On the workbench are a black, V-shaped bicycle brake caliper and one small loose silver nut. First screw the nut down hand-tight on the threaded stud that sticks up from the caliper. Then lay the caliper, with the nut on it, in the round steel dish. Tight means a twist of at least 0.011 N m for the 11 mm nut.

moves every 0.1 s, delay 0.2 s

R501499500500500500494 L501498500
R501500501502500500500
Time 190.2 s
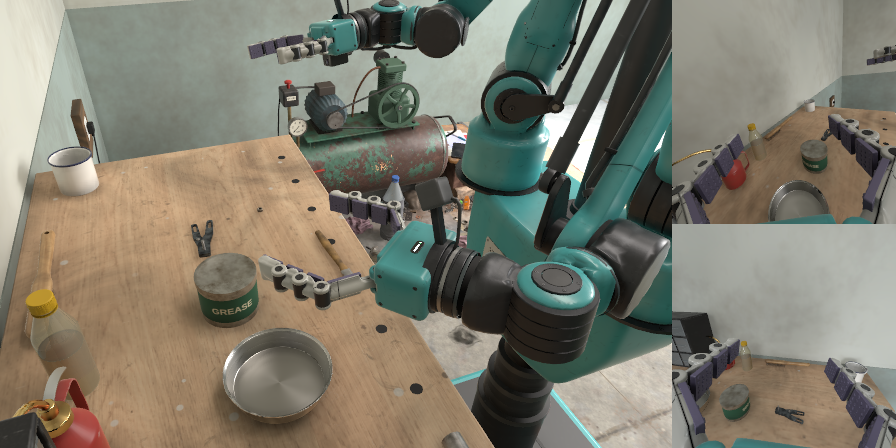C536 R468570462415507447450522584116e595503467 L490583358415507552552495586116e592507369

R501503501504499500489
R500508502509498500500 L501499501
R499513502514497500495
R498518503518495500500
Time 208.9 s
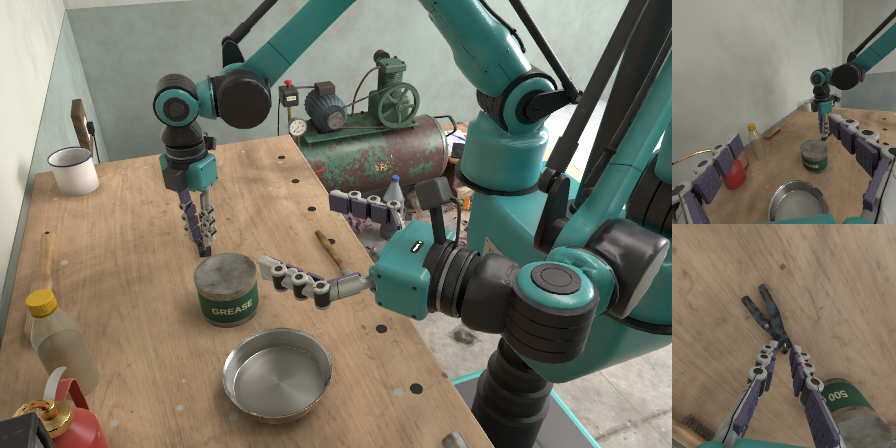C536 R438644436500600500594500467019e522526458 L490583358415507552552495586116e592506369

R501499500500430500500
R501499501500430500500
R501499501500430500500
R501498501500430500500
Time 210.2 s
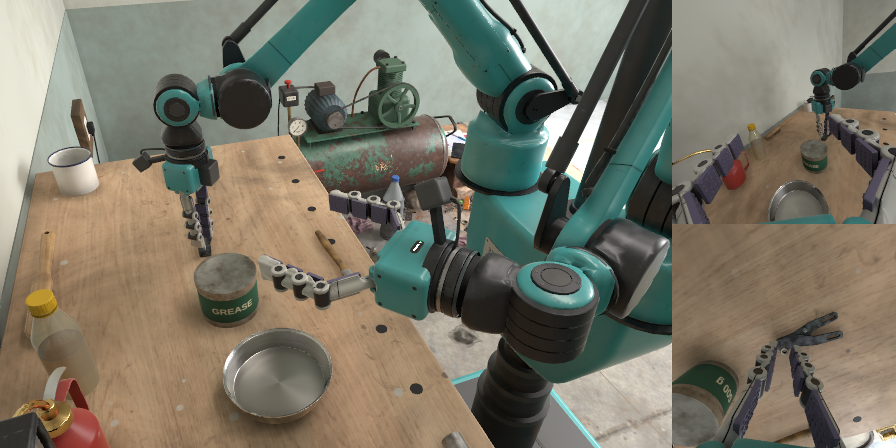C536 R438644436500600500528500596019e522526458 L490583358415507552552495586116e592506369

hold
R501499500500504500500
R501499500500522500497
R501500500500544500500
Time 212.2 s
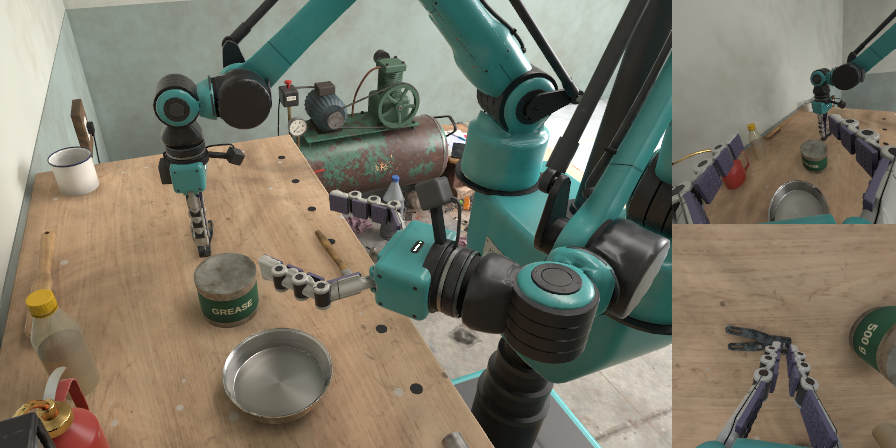C536 R438644436500600500507500400010e522526458 L490583358415507552552495586116e592506369

R501500501500570500500
R501500501500570500500
R501500501500570500500
R501500501500570500500
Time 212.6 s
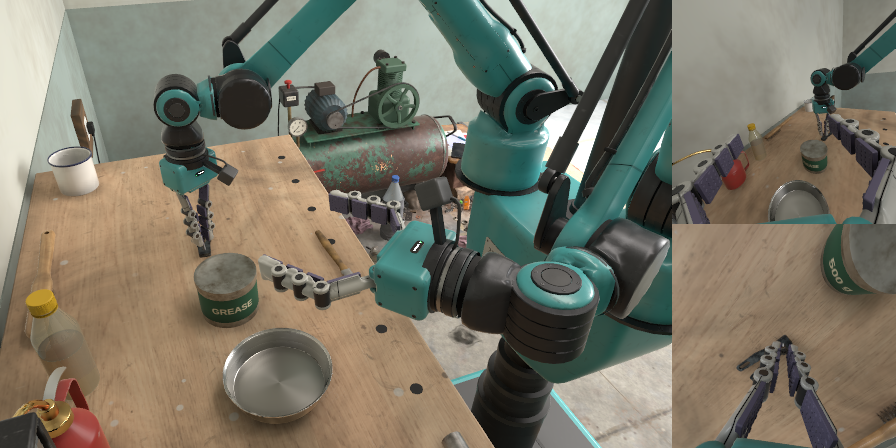C536 R438644436500600500433500426010e522526458 L490583358415507552552495586116e592506369

R501500501500571500500
R501500501500571500500
R501500501500571500500
R501499501500567500500
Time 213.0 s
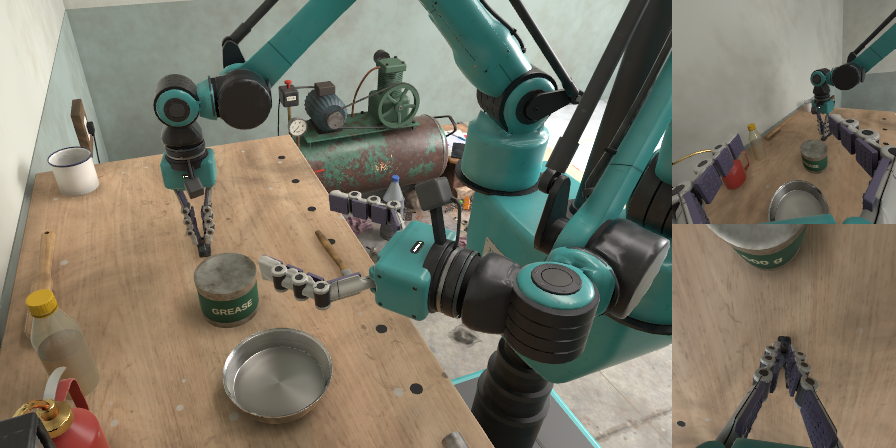C536 R438644436500600500400500497010e522526458 L490583358415507552552495586116e592506369

R501499501500548500500
hold
hold
hold
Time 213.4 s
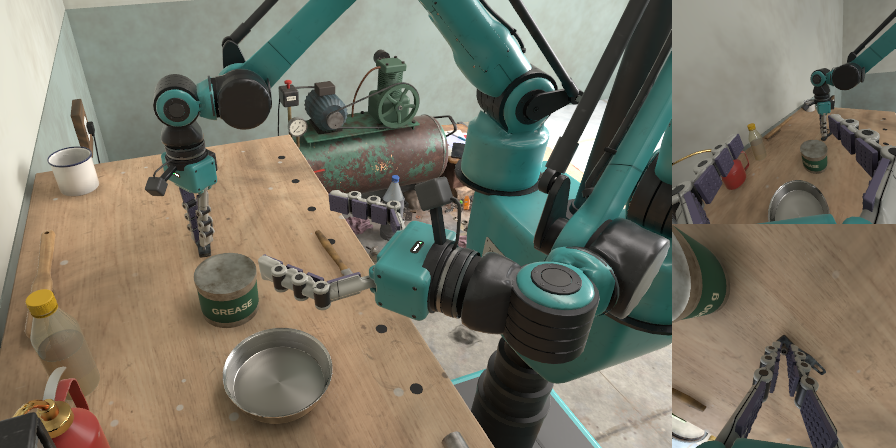C536 R438644436500600500425500566010e522526458 L490583358415507552552495586116e592506369

hold
hold
R501499500500500500509
hold
hold
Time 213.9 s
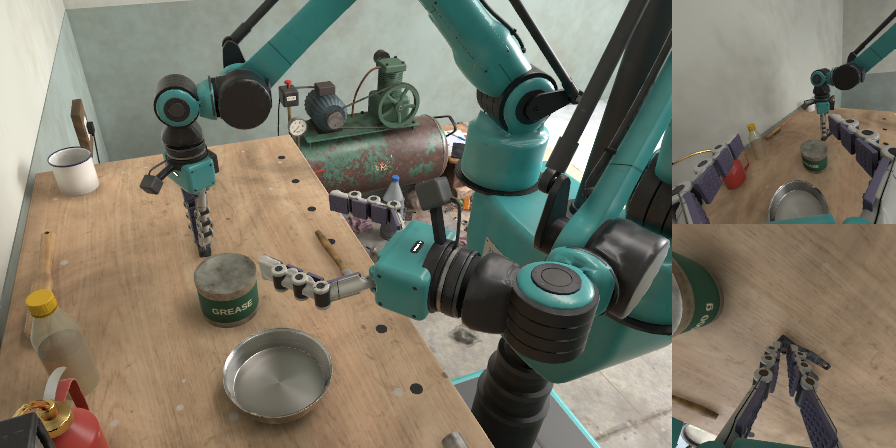C536 R438644436500600500430500572010e522526458 L490583358415507552552495586116e592506369

hold
R501498500500488500500
R501498501500467500500
R501498501500447500500
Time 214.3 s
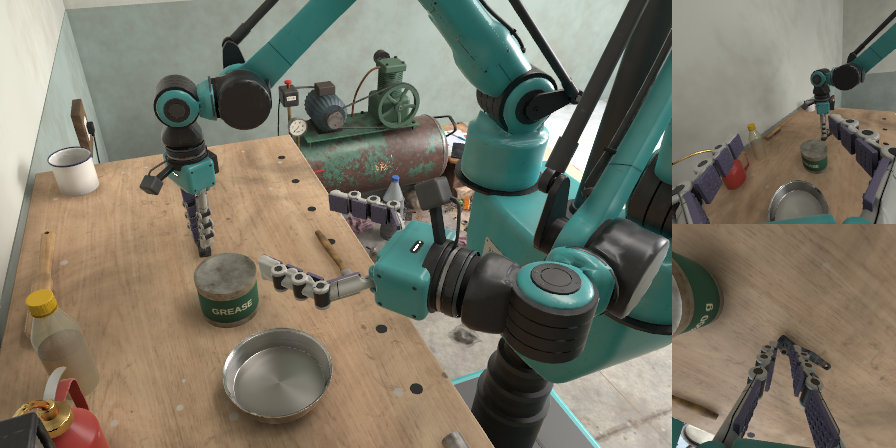C536 R438644436500600500430500571019e522526458 L490583358415507552552495586116e592506369

R500498501500436501500
R500499500500431501500
R501499500500430500500
R501499500500430500500
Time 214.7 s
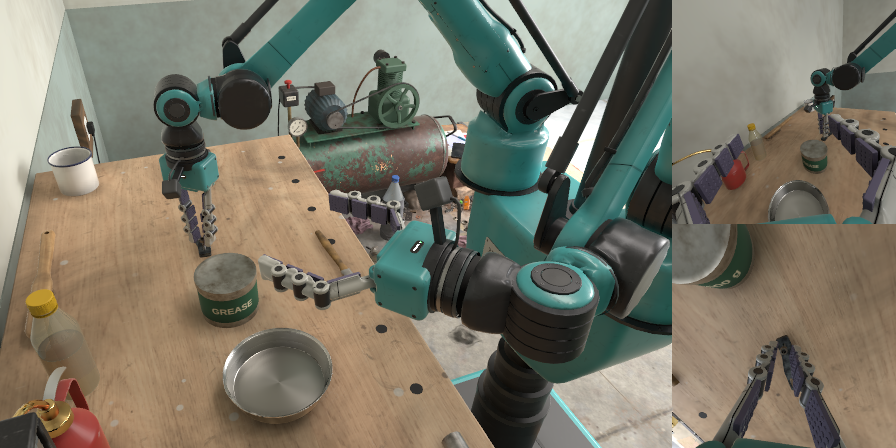C536 R438644436500600500402500522019e522526458 L490583358415507552552495586116e592506369

R501498500500430500500
R501498501500430500500
R501498501500430500500
R501498501500430500500
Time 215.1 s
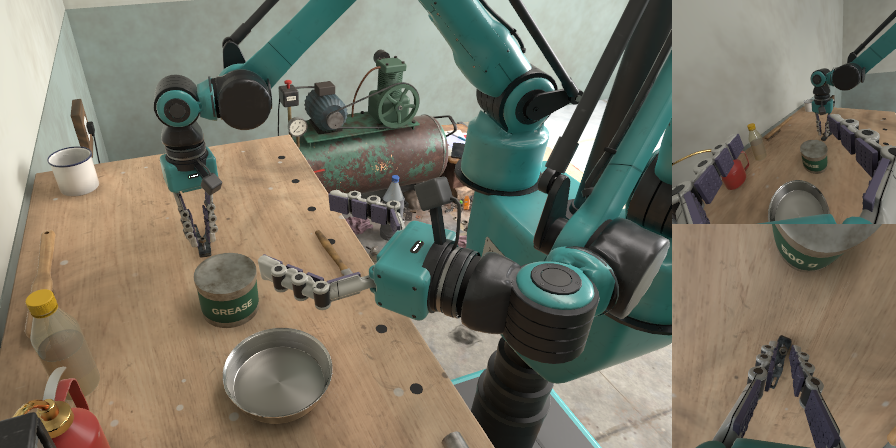C536 R438644436500600500417500445019e522526458 L490583358415507552552495586116e592506369

R501499500500430500500
R501499500500430500500
R501499500500430500500
R501498500500429500500
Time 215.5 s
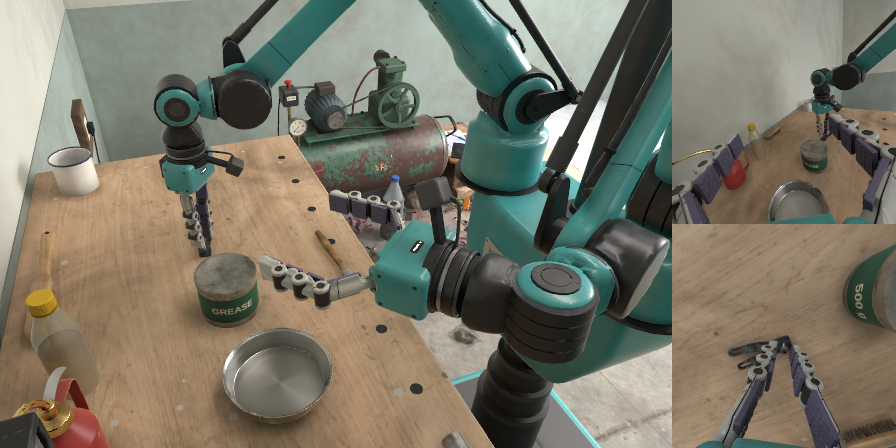C536 R438644436500600500482500402019e522526458 L490583358415507552552495586116e592506369

R501498500500429501500
R501498501500430501500
R501498501500430501500
R501498501500430500500
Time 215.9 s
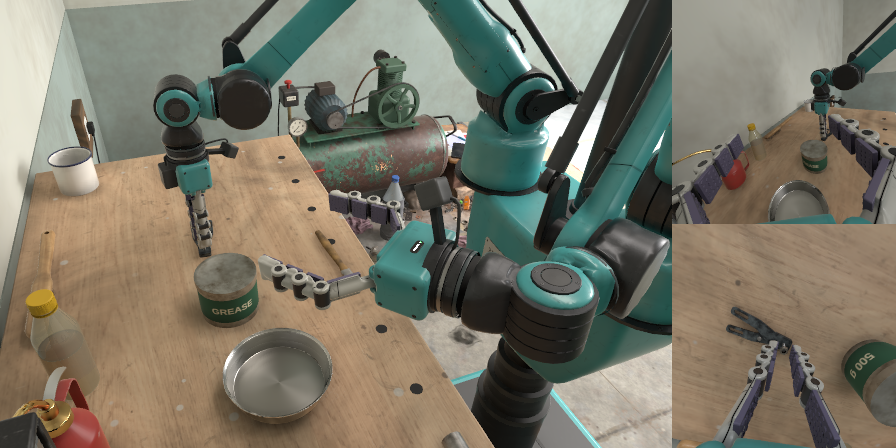C536 R438644436500600500559500419019e522526458 L490583358415507552552495586116e592506369

R501499500500430500500
R500499500500430500500
R500499500500430500500
R501498500500430501500
